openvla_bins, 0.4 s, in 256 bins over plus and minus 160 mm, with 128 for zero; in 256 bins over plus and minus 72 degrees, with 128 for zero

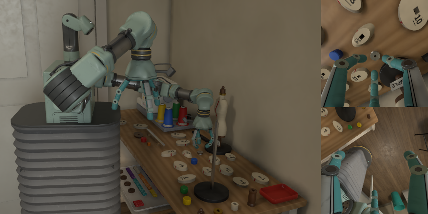R -60 1 1009, -3 96 30, -61 22 -76, 142, tips 0 -82 147, 71 41 147, -71 41 147. L 199 183 1618, -4 95 30, -22 -30 93, 42, tips 0 29 147, 25 -15 146, -25 -14 146. Base. Camera 696, 3 -96 -29

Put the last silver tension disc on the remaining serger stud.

128 128 128 128 128 128 255 128 128 128 128 128 128 128 128 128 127 137 131 128 128 128 75 128 128 128 128 128 128 128 128 128 128 128 128
